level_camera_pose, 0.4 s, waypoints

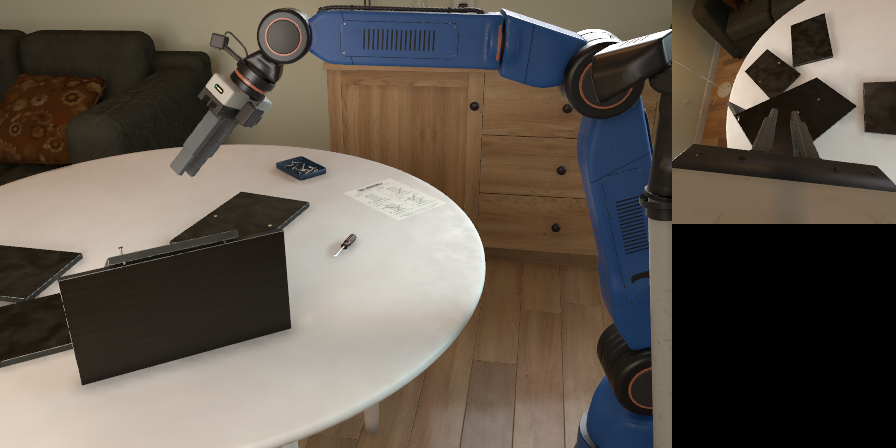R -268 433 1159, -66 75 -8, 36 41 84, 25. Camera 1457, -2 43 90, 100 4 0
R433608540434575492536541584025

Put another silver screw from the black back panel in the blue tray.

R424609515430570483523544587025
